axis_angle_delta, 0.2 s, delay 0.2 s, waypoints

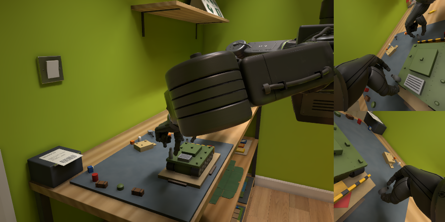R 478 -60 45, 9 2 -100, 96 26 9, 15, tips 13 19 104, 13 57 105, 5 36 62, -8 34 56, -18 33 50. L 447 156 101, 7 -4 -100, -87 49 -9, 29, tips 13 -10 104, 12 -68 105, 5 -36 60, -9 -34 53, -18 -33 47. Base. Camera 142 760 411, 44 -85 -27, -89 -46 -2

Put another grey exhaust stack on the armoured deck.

right position: 0.0 0.0 0.1; rotation: 0.01 1.00 -0.07 0.4; gripper: 1.3; thumb: 0.0 0.0 0.0; index: 0.0 0.2 0.0; middle: 0.0 0.0 0.0; ring: 0.0 0.0 0.0; little: 0.0 0.0 0.0
left position: -0.1 6.7 5.0; rotation: 0.18 0.41 0.89 9.4; gripper: 2.8; thumb: 0.0 0.0 0.0; index: 0.0 0.0 0.0; middle: 0.0 0.0 0.2; ring: 0.0 0.0 0.2; little: 0.1 0.1 0.2
base: 0.1 0.0 0.0
